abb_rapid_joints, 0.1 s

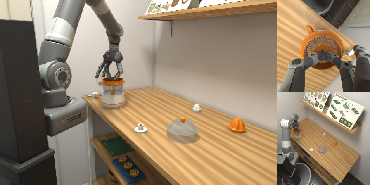R joints -2 22 10 100 -18 68 -100, 585 116 177, -1 8 -100, -4 100 8, 7, tips 0 -19 175, 30 100 174, 0 11 178, -30 94 177. Torso joints 761. Camera -436 -673 434, 83 49 -26, 51 -86 1
MoveAbsJ [-2.1,22.5,9.9,100.1,-17.5,67.6,-99.9], vmax, fine, tool0;
g_MoveTo 7.2;
Set_thumb [0.0,-19.0,175.4];
Set_index [30.3,100.0,174.4];
Set_middle [0.0,11.4,177.9];
Set_ring [-30.3,94.1,176.6];
Set_torso [760.6];

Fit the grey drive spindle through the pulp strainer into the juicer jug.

MoveAbsJ [-2.0,22.4,9.9,100.2,-17.5,67.4,-99.9], vmax, fine, tool0;
g_MoveTo 0.0;
Set_thumb [0.0,-10.5,172.4];
Set_index [30.3,99.7,174.6];
Set_middle [0.0,-1.6,172.7];
Set_ring [-30.3,94.7,176.2];
